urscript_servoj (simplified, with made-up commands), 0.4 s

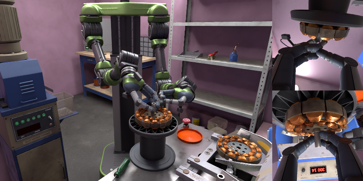R joints -24 44 78 -21 -63 -97, 797 113 202, 51 60 -61, -77 64 0, 7, tips 0 -14 145, 12 13 147, -12 9 147. L joints 9 20 95 46 -34 -130, 753 154 207, 58 -81 0, 81 58 0, 0, tips 0 6 129, 12 -4 130, -12 -4 130. Torso joints 596. Camera 1413 37 480, -94 3 -33, 3 100 0
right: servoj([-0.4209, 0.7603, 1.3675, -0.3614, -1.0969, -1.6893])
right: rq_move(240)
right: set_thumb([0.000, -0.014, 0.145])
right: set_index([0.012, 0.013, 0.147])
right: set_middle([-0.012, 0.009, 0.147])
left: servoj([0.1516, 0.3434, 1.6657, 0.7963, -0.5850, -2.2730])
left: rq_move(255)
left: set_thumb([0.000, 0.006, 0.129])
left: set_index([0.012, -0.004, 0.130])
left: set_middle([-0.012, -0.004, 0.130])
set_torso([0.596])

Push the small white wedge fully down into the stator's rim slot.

right: servoj([-0.4231, 0.7588, 1.3700, -0.3616, -1.0969, -1.6883])
right: rq_move(255)
right: set_thumb([0.000, -0.006, 0.142])
right: set_index([0.012, 0.009, 0.146])
right: set_middle([-0.012, 0.007, 0.146])
left: servoj([0.1528, 0.3357, 1.6599, 0.8128, -0.5765, -2.2919])
left: set_thumb([0.000, 0.004, 0.129])
left: set_index([0.012, -0.003, 0.130])
left: set_middle([-0.012, -0.002, 0.129])
